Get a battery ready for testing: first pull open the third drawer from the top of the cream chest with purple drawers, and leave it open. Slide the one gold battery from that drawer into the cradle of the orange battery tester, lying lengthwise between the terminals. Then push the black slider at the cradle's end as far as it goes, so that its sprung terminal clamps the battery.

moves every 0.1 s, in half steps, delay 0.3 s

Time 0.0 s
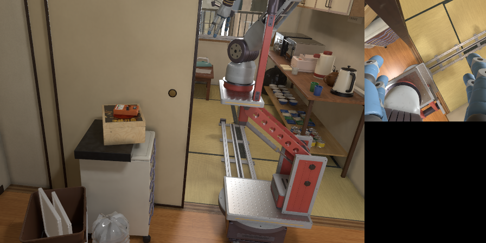C524 R554554680481594527550485585126t518426647i518574647m482574647r482426647e626486589

hold
B500502500
B500508500
B500516500
B500524500
B500532500
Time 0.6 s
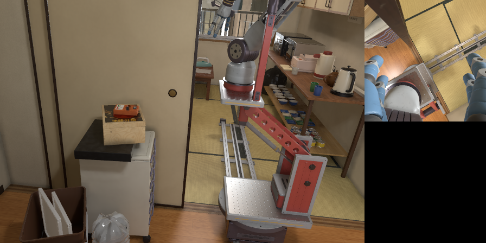C524 R554554680481594527550485585126t518426647i518574647m482574647r482426647e626486589

B500540500
B500547500
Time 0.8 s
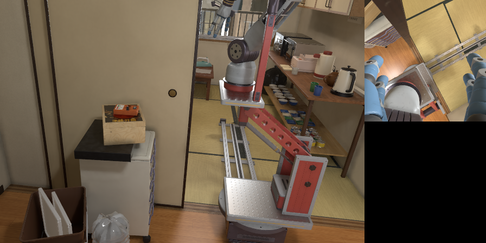C524 R554554678481594527550485585126t518426647i518574647m482574647r482426647e626486587

B500553500
B500559500
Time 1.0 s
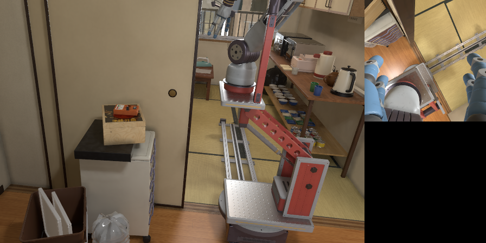C524 R553554672481594527550485585126t518426647i518574647m482574647r482426647e625486581

B500564499
B500568499
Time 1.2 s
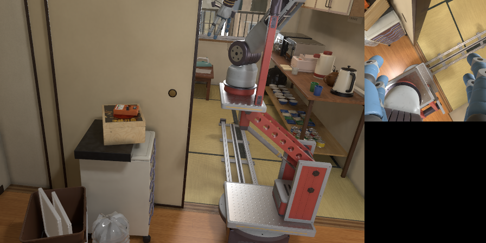C524 R553554662481594527550485585126t518426647i518574647m482574647r482426647e625486571

B500572500
B500574500
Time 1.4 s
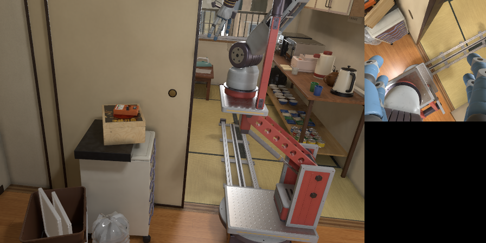C524 R552554651481594527550485585126t518426647i518574647m482574647r482426647e624486560

B500576500
B500577500
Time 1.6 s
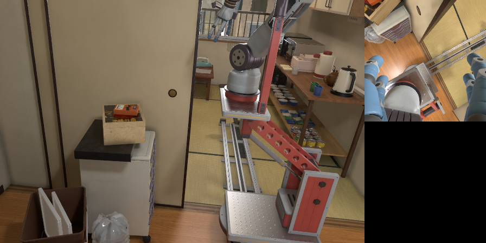C524 R551554637481594527550485585126t518426647i518574647m482574647r482426647e623486546

B500577500
B500576500
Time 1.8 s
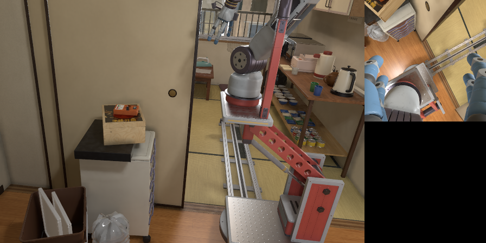C524 R550554622481594527550485585126t518426647i518574647m482574647r482426647e621486531

B500573499
B500570499
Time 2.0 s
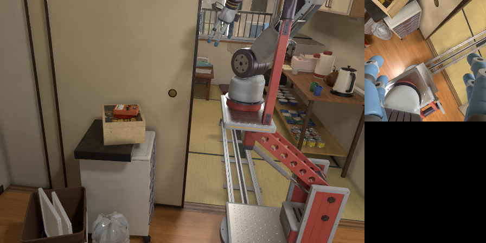C524 R548554606481594527550485585126t518426647i518574647m482574647r482426647e620486515

B500567500
B500563500
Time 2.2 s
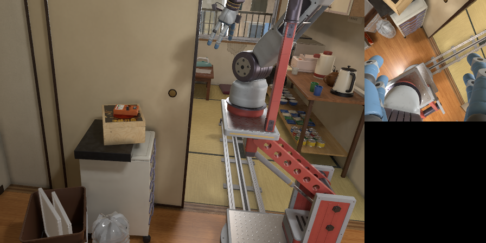C524 R547554591481594527550485585126t518426647i518574647m482574647r482426647e619486500

B500558500
B500551500
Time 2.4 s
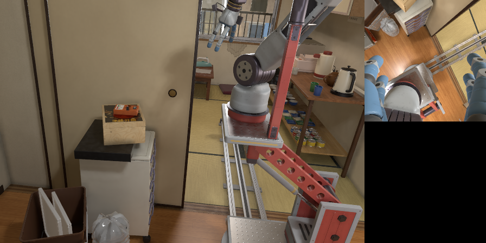C524 R546554577481594527550485585126t518426647i518574647m482574647r482426647e618486486

B500545500
B500537500
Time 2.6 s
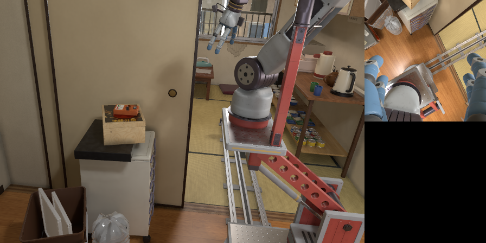C524 R545554563481594527550485585126t518426647i518574647m482574647r482426647e617486472

B500530500
B500522500
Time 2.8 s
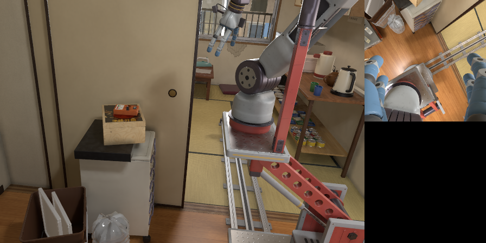C524 R544554552481594527550485585126t518426647i518574647m482574647r482426647e616486462

B500514500
B500506500
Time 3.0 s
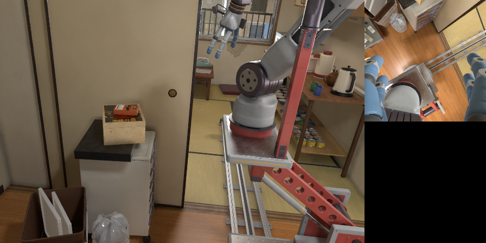C524 R544554544481594527550485585126t518426647i518574647m482574647r482426647e615486453

hold
hold
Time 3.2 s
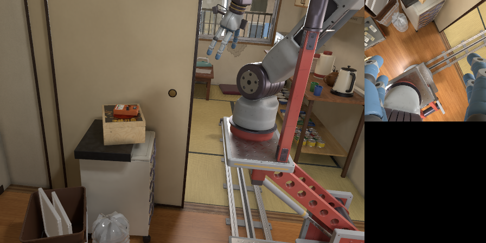C524 R543554539481594527550485585126t518426647i518574647m482574647r482426647e615486449

hold
hold
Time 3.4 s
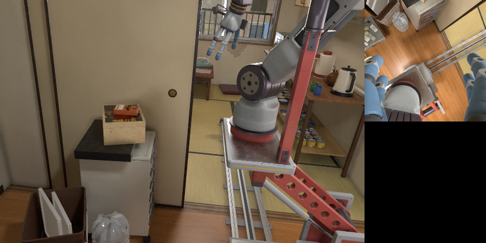C524 R543554538481594527550485585126t518426647i518574647m482574647r482426647e615486447

R483504493496492500500t500502500i500499500m500499500r500501500
R464508487491486500500t500505500i500495500m500495500r500505500
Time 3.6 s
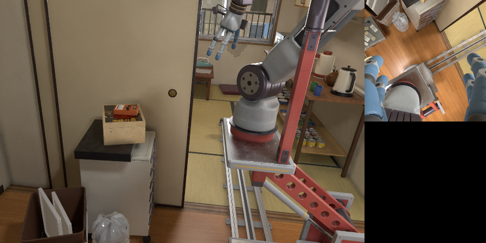C524 R543554538481594527550485585126t518426647i518574647m482574647r482426647e615486447

R442514482487478500500t500508500i500492500m500492500r500508500
R426520478481474501500t500510500i500490500m500490500r500510500
R410530477473474499500t500510500i500490500m500490500r500510500
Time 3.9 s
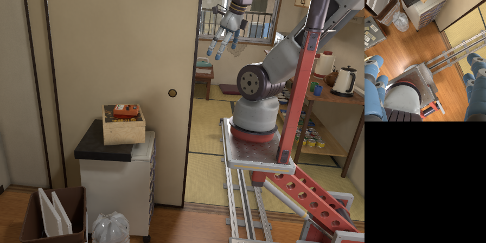C524 R542554538481595526549486586126t518427647i518573647m482573647r482427647e615486448

R404538480469478499500t500508500i500490500m500490500r500510500
R401546490463484501500t500506500i500489500m500489500r500511500
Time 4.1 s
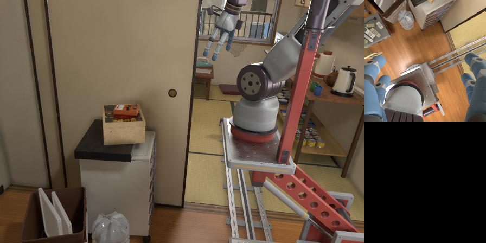C524 R537555536480596521543490590121t518431647i518568647m482568647r482432647e615483455

R403552502461492501500t500505500i500489500m500489500r500511500
R410560524461504501500t500505500i500489500m500489500r500511500
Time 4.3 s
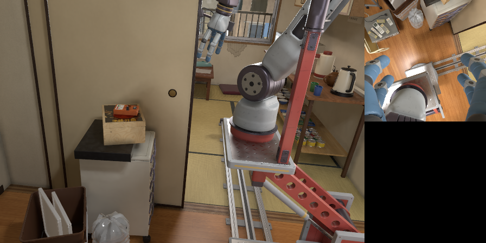C524 R528558533479597510534497594107t518438647i518562647m482562647r482438647e611477464

R419564540462512502500t500507500i500489500m500489500r500511500
R431566556466518504500t500508500i500489500m500489500r500511500
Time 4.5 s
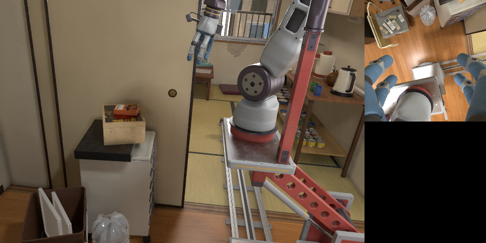C524 R518563531479598497528509596097t518443647i518556647m482556647r482444647e601471475

R442568566469522503500t500508500i500489500m500489500r500511500
R452568576470524504500t500508500i500489500m500489500r500511500
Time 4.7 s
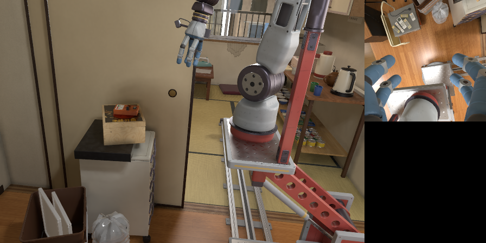C524 R508569532479596484528522593087t518446647i518549647m482549647r482451647e587466486

R458570582471526507500t500508500i500488500m500488500r500512500
R466568584475526509500t500509500i500488500m500488500r500512500
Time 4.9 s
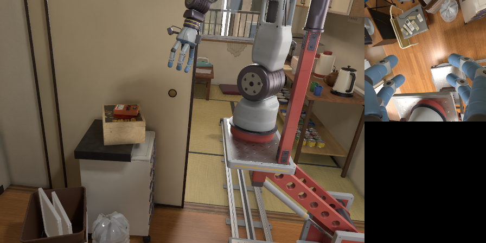C524 R501576537477594473533533588075t518451647i518542647m482542647r482458647e573465498

R470570584477526508500t500509500i500488500m500488500r500512500
R477572585479526509500t500510499i500494499m500494499r500506499
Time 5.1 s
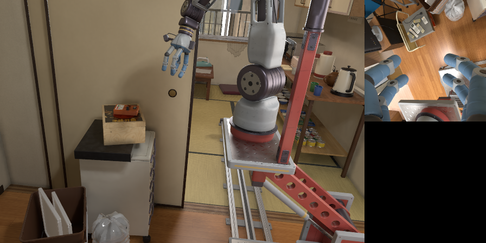C524 R496583544474590465540543581064t518456647i518536647m482536647r482464647e562467510

R480574587481528510500t500511499i500495499m500495499r500505499
R487572586483526511500t500511500
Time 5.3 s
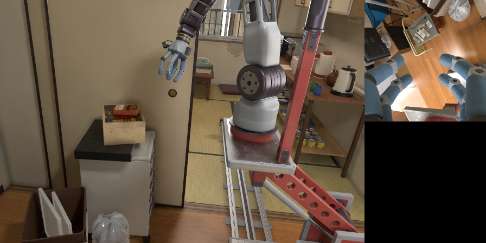C524 R492590553468585459546552572051t518461647i518529647m482529647r482471647e555471523

R490574586483526511500t500501500i500496499m500496499r500504499
R495576586483526514500t500508498i500483495m500483495r500517495
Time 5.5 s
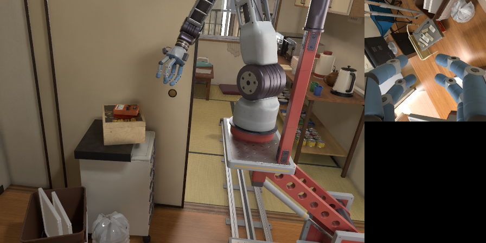C524 R489597561462581456550558564039t518467647i518523647m482523647r482477647e549476535

R497576585485526515500t500502500i500500501m500500501r500500501
R503578583488524514500t500504501
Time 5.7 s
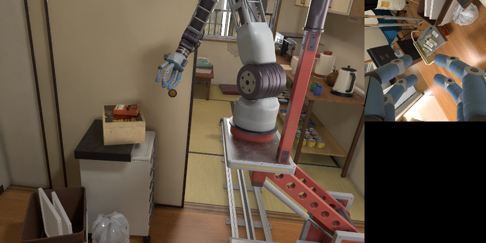C524 R487605570455577454554564554031t518474646i518521646m482521646r482479646e546482546

R505580583488524514500t500501501
R509582580490526515500
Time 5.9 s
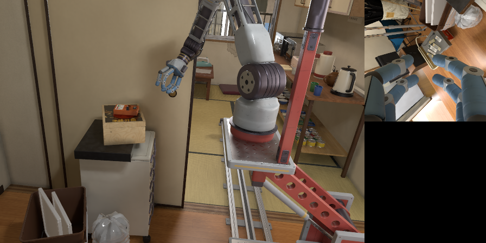C524 R487612579448571454555570545025t518476646i518516645m482516645r482484645e545490557

R510582578491526516500i500501500m500501500r500499500
R515582574493524517500
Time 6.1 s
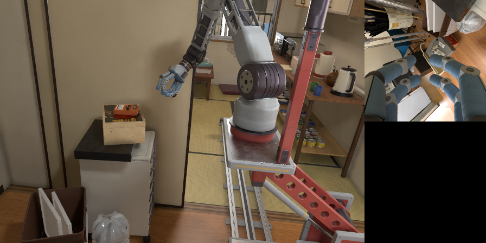C524 R487620587440566455555575537022t518479646i518517646m482517646r482483646e545498567

R517586573493524517500
R521588570493526517500
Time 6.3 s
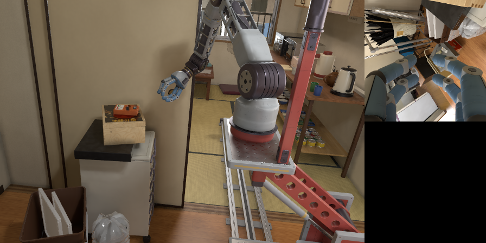C524 R487629596433561458554579529024t518480647i518520647m482520647r482480647e546507576

R522590569495526518500
R527590564498526517500
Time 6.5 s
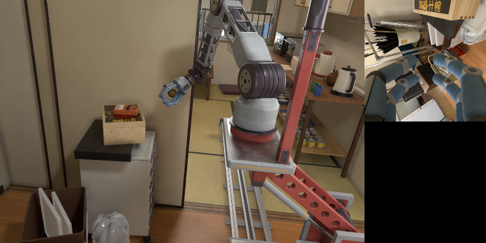C524 R488637603426556462552583522024t518480647i518520647m482520647r482480647e548517584

R528592561498526517500
R533594557499526518500
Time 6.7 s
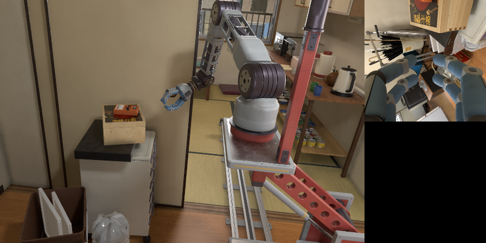C524 R490646611420551467548586515024t518480647i518520647m482520647r482480647e551528590

R536594551499526518500
R536586542500526516500
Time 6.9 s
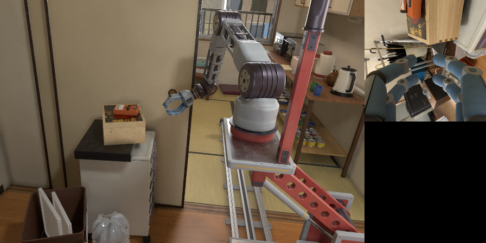C524 R493655618415545474544589510024t518480647i518520647m482520647r482480647e554539595

R533576536502524513500
R525558525502518508500
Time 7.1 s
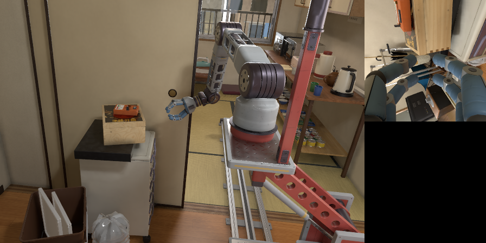C524 R496664624410540481539592506024t518480647i518520647m482520647r482480647e558551599

R518540517502512505500
R510520507
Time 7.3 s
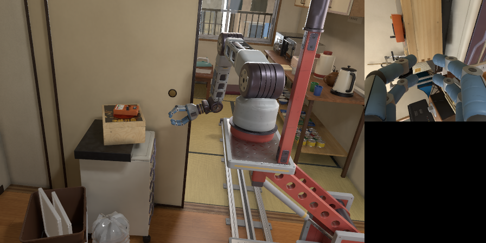C524 R499673628407534489534594502024t518480647i518520647m482520647r482480647e562562602

R504508505501504503500
R500500500
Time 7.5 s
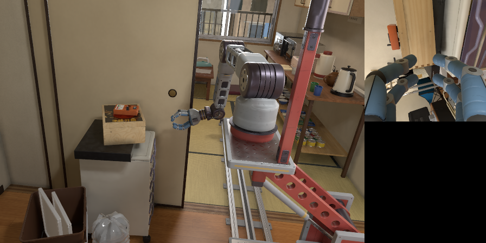C524 R502680631405531496531595501024t518480647i518520647m482520647r482480647e565570602

R498500499500500500500
R498500499
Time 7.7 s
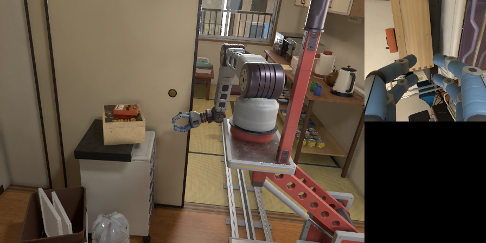C524 R503682632405530498530596500024t518480647i518520647m482520647r482480647e566573602

R498504499
R498510499e497510501
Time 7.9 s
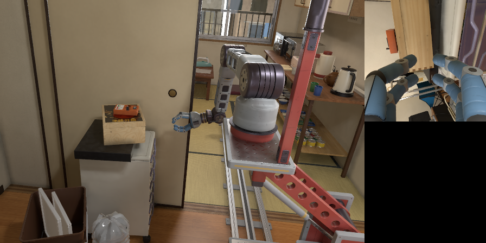C524 R504682632404529499529596500024t518480647i518520647m482520647r482480647e566573602

R497518501e495518502
R497528501e492526502
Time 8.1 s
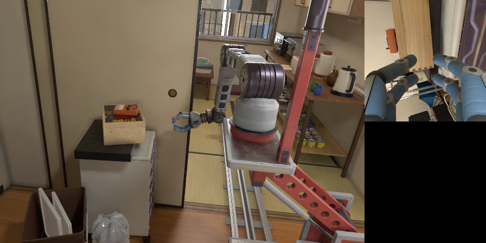C524 R503682632404529499529596501024t518480647i518520647m482520647r482480647e566573602

R498534499e492532502
R498540499e492538502
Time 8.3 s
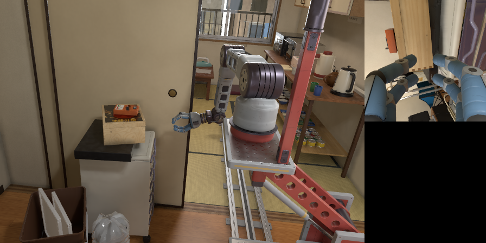C524 R503683632404529499529596501024t518480647i518520647m482520647r482480647e566574602

R500544500e494544503
R499554502e494552503
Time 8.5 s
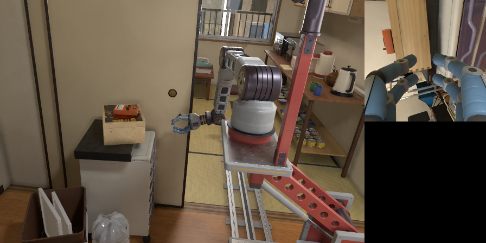C524 R503686632404529499529596500024t518480647i518520647m482520647r482480647e565577603

R500558500e494558503
R500556500e495554502
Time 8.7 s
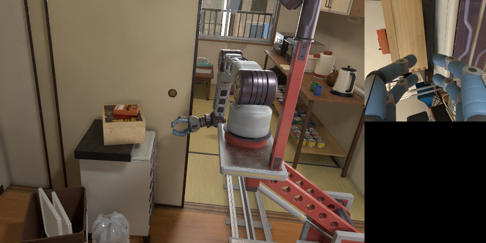C524 R503690632404529499529596500024t518480647i518520647m482520647r482480647e564580603

R500546500e496544503
R502536501e496536503
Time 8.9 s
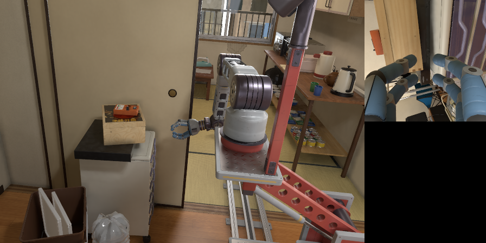C524 R502695632404529499529596500024t518480647i518520647m482520647r482480647e563586603

R500542500e496540503
R500544500e496542503
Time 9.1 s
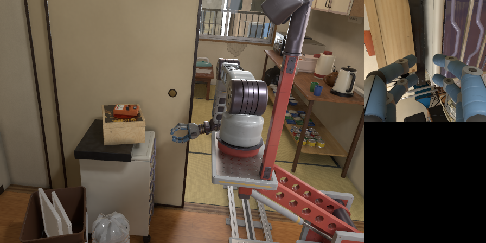C524 R502701632404529499529596500024t518480647i518520647m482520647r482480647e563592604

R502544501e497544501
R502542501e497540501
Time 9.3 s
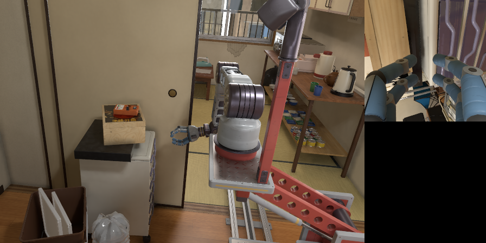C524 R502705632404529499529596500024t518480647i518520647m482520647r482480647e562596604

R501544498e497544501
R500540500e497540501
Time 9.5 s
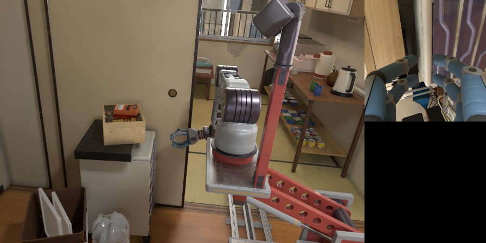C524 R502710632404529499529596500024t518480647i518520647m482520647r482480647e562600604

R502536501e497534501
R500540500e497540501
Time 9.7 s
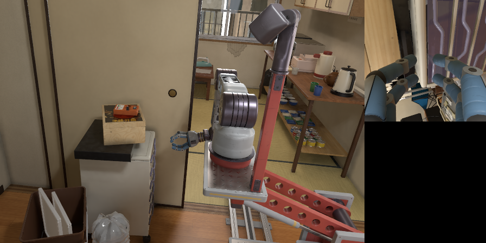C524 R503714632404529499529596500024t518480647i518520647m482520647r482480647e562604604

R501540498e497540501
R502542501e497542501
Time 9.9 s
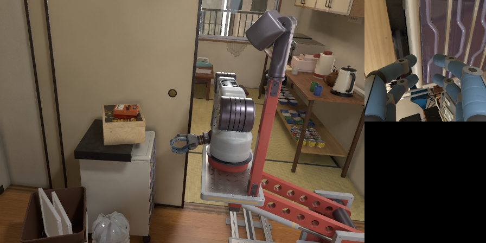C524 R503718632404529499529596500024t518480647i518520647m482520647r482480647e562609604

R502546501e497546501
R501552498e497550501
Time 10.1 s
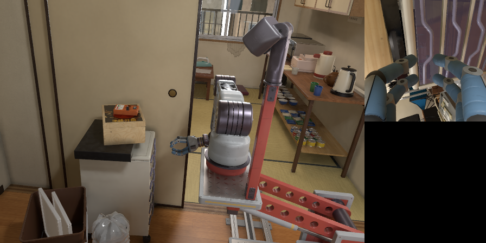C524 R503722632404529499529596500024t518480647i518520647m482520647r482480647e561613604

R501550498e497548501
R500550500e497548501
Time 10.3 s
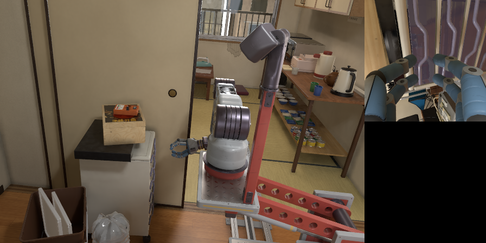C524 R503726632404529499529596501024t518480647i518520647m482520647r482480647e561617604

R502548501e500548500
R502540501e500540500
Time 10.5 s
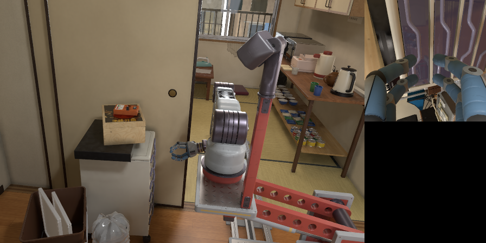C524 R503732632404529499529596501024t518480647i518520647m482520647r482480647e561622604

R502542501e500542500
R500546500e497544501
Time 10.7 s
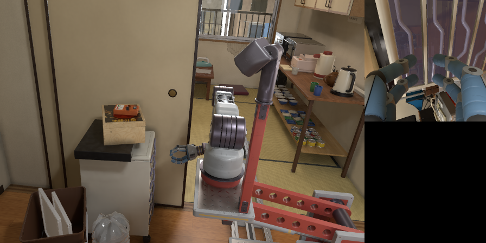C524 R503737632404529499529596500024t518480647i518520647m482520647r482480647e561627604

R501550498e500550500
R500544500e500544500
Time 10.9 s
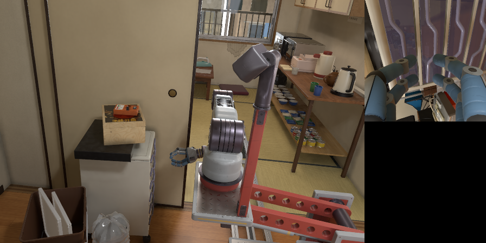C524 R503741632404529499529596500024t518480647i518520647m482520647r482480647e561631604

R500540500e500540500
R500534500e502536501
